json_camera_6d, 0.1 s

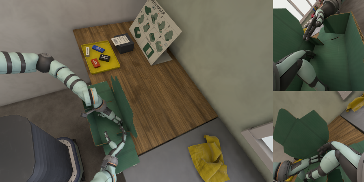R -108 192 682, -39 -82 41, 87 -18 47, 66, tips 13 -1 105, 18 79 105, 6 77 106. L -149 160 783, -14 50 85, -93 -37 6, 81, tips 13 27 93, 17 -104 95, 3 -103 96. Base. Camera 1557, 14 -51 -85
{"right": {"position": [-0.108, 0.192, 0.682], "rotation": [0.312, -0.538, -0.783, 0.867, -0.176, 0.466], "gripper": 0.066, "thumb": [0.013, -0.001, 0.105], "index": [0.018, 0.079, 0.105], "middle": [0.006, 0.077, 0.106]}, "left": {"position": [-0.149, 0.160, 0.783], "rotation": [-0.349, 0.782, -0.516, -0.926, -0.373, 0.061], "gripper": 0.081, "thumb": [0.013, 0.027, 0.093], "index": [0.017, -0.104, 0.095], "middle": [0.003, -0.103, 0.096]}, "base": [0.000, 0.000, 0.000]}

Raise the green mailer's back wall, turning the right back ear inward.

{"right": {"position": [-0.107, 0.195, 0.687], "rotation": [0.335, -0.539, -0.773, 0.858, -0.164, 0.486], "gripper": 0.069, "thumb": [0.013, -0.001, 0.105], "index": [0.018, 0.079, 0.106], "middle": [-0.001, 0.083, 0.105]}, "left": {"position": [-0.148, 0.143, 0.751], "rotation": [-0.331, 0.784, -0.525, -0.929, -0.369, 0.036], "gripper": 0.081, "thumb": [0.013, 0.018, 0.099], "index": [0.017, -0.091, 0.103], "middle": [0.003, -0.092, 0.104]}, "base": [0.000, 0.000, 0.000]}
